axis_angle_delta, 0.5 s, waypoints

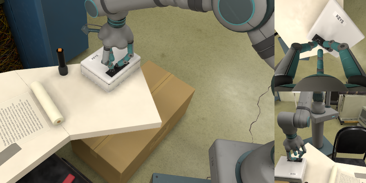R 489 -425 119, 0 0 -100, -44 -90 0, 23, tips 0 -21 179, 19 11 179, -18 11 179. Camera 411 289 843, -2 -63 -78, -99 -9 10

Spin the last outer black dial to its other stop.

position: -0.9 -1.3 0.2; rotation: 0.00 0.00 1.00 53.2; gripper: 2.3; thumb: 0.0 -0.1 0.0; index: 0.1 0.0 0.1; middle: 0.0 0.0 0.0
